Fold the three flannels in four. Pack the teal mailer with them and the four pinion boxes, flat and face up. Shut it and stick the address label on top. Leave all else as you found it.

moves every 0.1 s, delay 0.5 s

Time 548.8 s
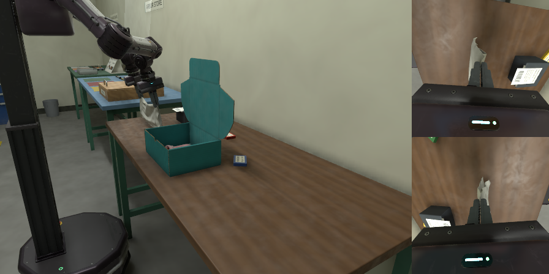C520 R443579575519597511415522453002e426505491 L413580631520597511585477547002e346484670

R514498508 L514499508501500499500
R512499506501500499500 L511499507
R509499505 L509499505500500498500
R504499503 L505499502
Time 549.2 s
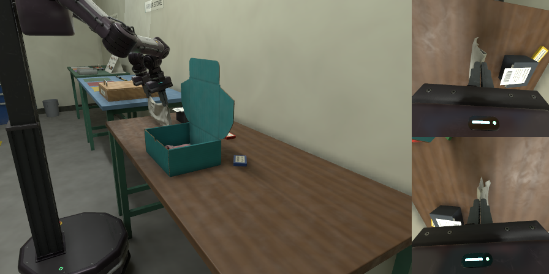C520 R453579580522597512415525453002e428504496 L422580636522597512585475547002e350483668

R500498501500500499500
R499499499
L498499500
hold
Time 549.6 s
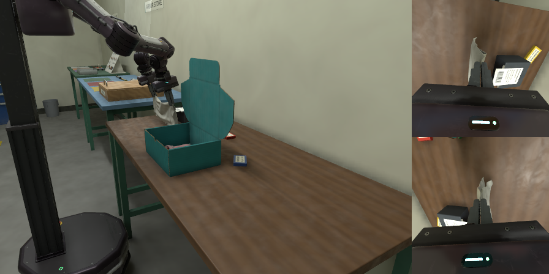C520 R460579584523596513416527453002e429503500 L429580640523596513584473547002e353483666

hold
hold
hold
L499499499
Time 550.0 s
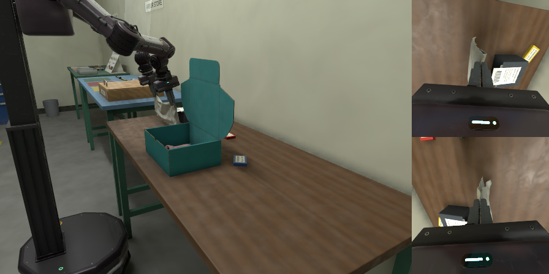C520 R461579584524596513416527453002e429503501 L430579640525596513584472547002e353483666

hold
hold
hold
hold
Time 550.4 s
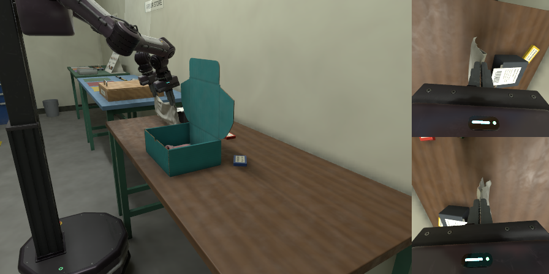C520 R461579584524596513416527453002e429503501 L430580640524596513584472547002e353483667

hold
hold
hold
R499502499 L499502499501500500500
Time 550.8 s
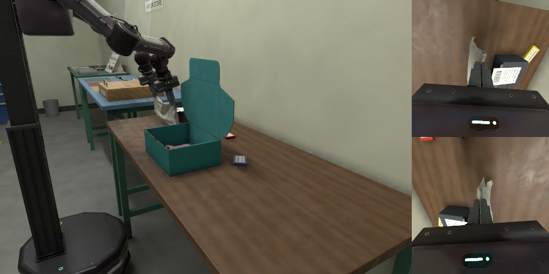C520 R461579584524596513416527453002e429503501 L430579640524596513584472547002e353483667

R498505499501500499500 L498505499
R497507499 L497507499501500499500
R497508498501500498500 L497508499501500498500
R497509498501500498500 L497509499501500498500
R497508498501500498500 L497509499501500498500
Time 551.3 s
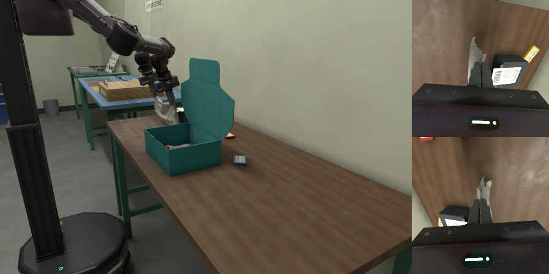C520 R461579584524596513416527453002e429503501 L430579640524596513584472547002e353483667

R495507497501500498500 L495508497501500498500
R493506496501500498500 L494506496501500498500e499501500
R492506495501500498500 L492505495501500498500e499500500
R490505494502500498500 L490504494501500498500
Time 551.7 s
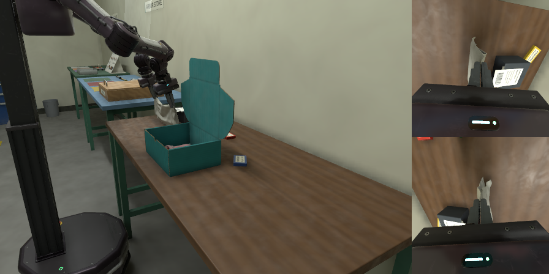C520 R460583584525596514416529453002e429504499 L429583640525596514584471546002e352485666

R488505494502500498500 L488506494501500498500
R488506493501500498500 L487506493501500498500
R488506493501500498500 L487506493501500498500
R488507493502500497500 L488507493501500497500
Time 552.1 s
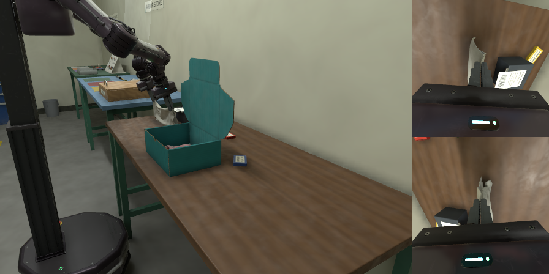C520 R458586583528595515417532454002e427504497 L428587639528595516583468546002e351486666

R487509493502500497500 L488509493502500496500
R487510492502500496500 L487510493503500496500
R487511492503500495500 L487511493503500495500
R486513493504500494500 L486513492503500494500
